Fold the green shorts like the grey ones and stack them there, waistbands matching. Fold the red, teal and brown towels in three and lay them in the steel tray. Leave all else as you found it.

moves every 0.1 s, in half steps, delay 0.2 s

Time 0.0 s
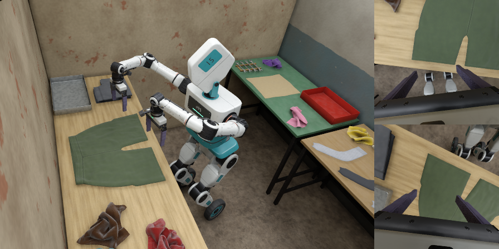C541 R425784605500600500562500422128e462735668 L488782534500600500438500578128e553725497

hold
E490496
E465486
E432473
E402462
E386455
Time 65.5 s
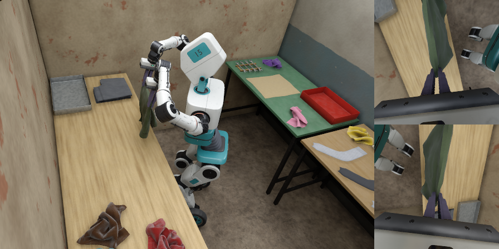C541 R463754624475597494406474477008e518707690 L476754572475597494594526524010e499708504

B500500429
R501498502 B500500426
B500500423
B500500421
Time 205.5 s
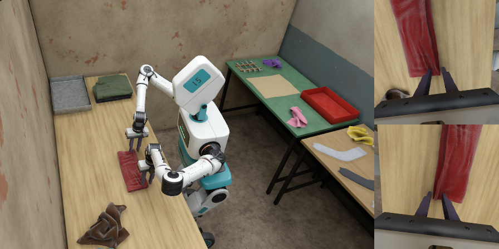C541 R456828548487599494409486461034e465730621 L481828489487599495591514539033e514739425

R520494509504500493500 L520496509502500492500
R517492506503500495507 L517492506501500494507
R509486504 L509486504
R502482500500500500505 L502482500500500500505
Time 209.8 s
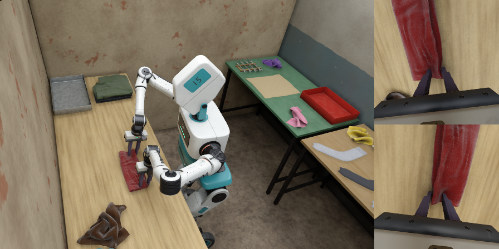C541 R453832545485599493409484462027e463732617 L478832489485599494591516538027e512740426

R490506498 L491506494
R492506498502500499492 L493508494500500500492
R490508498 L491508494
R490508498500500498492e500498492 L491508494500498498492
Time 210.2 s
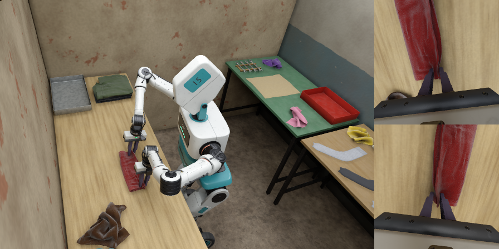C541 R451832545485599493409483462015e463732617 L476832488485599494591516538016e512741426

R490508498500500498492e499498494 L489508493499498498492
R493512496500500498495 L492508492499500498492
R489512495500500500495 L490508491500500498492
R488512497500500500495 L490508491500500500493
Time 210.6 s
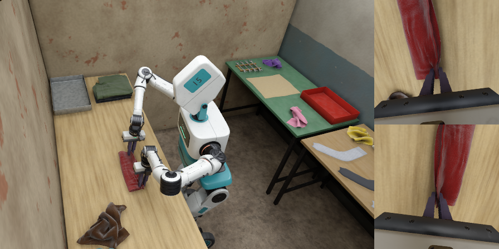C541 R450832544485599494409484461010e463731615 L475832488485599494591516539014e512741426

R490512498 L493508494498500500500
hold
hold
hold
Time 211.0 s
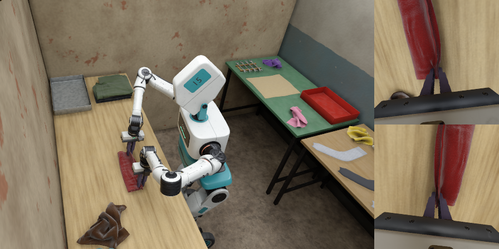C541 R449831544485599494409484461009e462732615 L473832487485599494591516539013e512741426

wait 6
R494502501 L495500495
R490490498 L491488494
R487472495498500501500 L488470491498500501500
R483454492497500503500 L486452490e513470497
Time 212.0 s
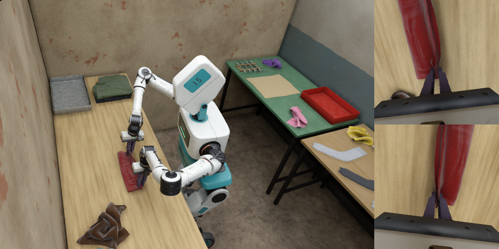C541 R449831543486599494409484461009e462731615 L473831487485599494591516539013e512741426

R482440488499500504500 L487440487500500502500e517468496
R482434481499498504500 L486436480500498502500e523470491
R484436474501496502500 L489436475500496502500
R485436470501496502500 L492436471500496502500
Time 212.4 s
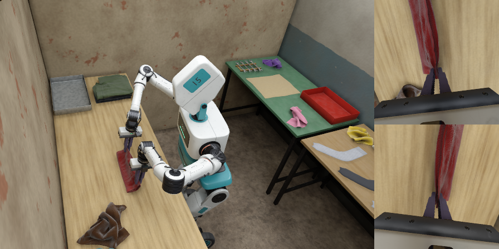C541 R445822542484598493409482462009e464728616 L470822485484598493591517539012e515736425

R484438463500496502500 L493438468500496502500
R485440459499496504500 L496442466500496502500
R486446456499494504500 L497446462498496501500
R487448452500494502500e505478460 L496448456498494501500
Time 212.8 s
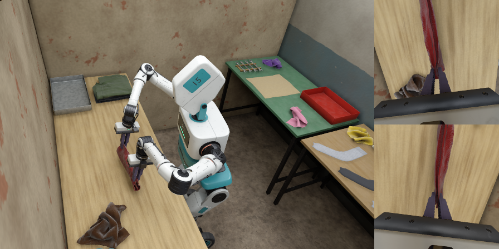C541 R442808535483598493411482459009e465723612 L468808478482598493589519541012e522731421

R490452448498494501500 L499450451498494501500
R491454444497494503500 L502456449498494500500e534486485
R492462449498494501500 L501460453498496500500
R494468455498496501500 L501468459498496501500
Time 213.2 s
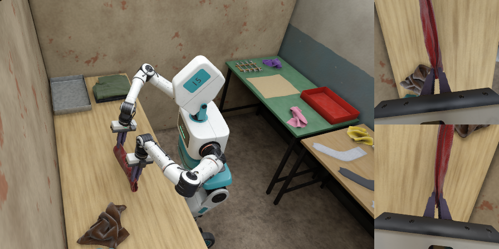C541 R439795523482598491413480455009e466719603 L468795468482598491587520545012e529729418

R496478466500496502500 L502478467498496501500
R495484476500496502500 L501484478
R499492487 L500492490498498500500
hold
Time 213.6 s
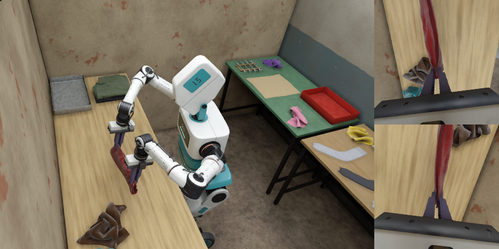C541 R438788514482598490414479453009e466717595 L468789460481598490586521547012e535727415

hold
hold
hold
hold
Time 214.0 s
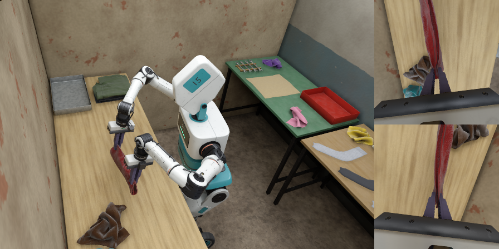C541 R438787513482598489414479453009e467717593 L468787459482598489585521548012e535727415

hold
hold
hold
hold
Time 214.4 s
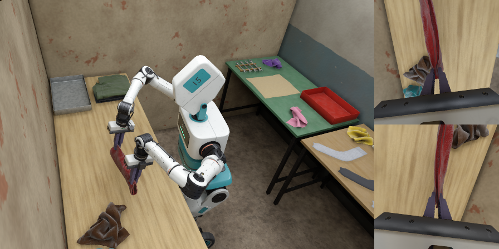C541 R438787513482598489414479453009e467717593 L468788459482598489585521548012e535727415

R498500500500498502500
hold
hold
hold
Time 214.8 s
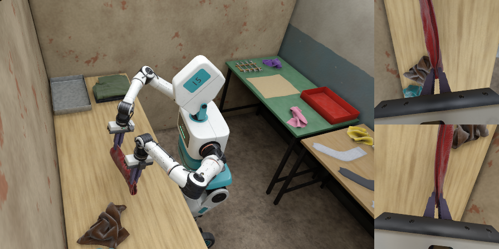C541 R438787513481598489415478452009e467717593 L468788459482598489585521548012e535727415

hold
hold
hold
hold
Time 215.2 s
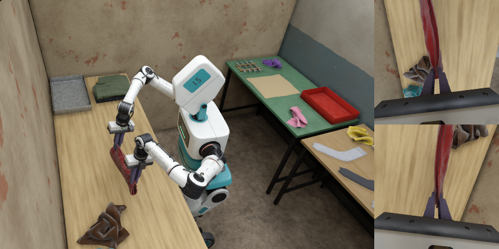C541 R438787513481598489415478452009e467717593 L468788459482598489585521548012e535727415

hold
hold
hold
hold
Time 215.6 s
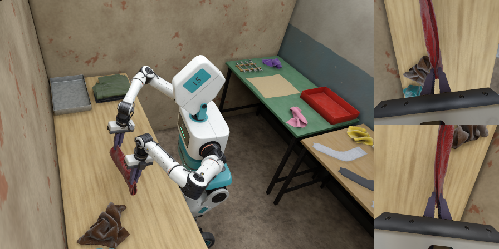C541 R438787513481598489415478452009e467717593 L468788459482598489585521548012e535727415

hold
hold
hold
hold
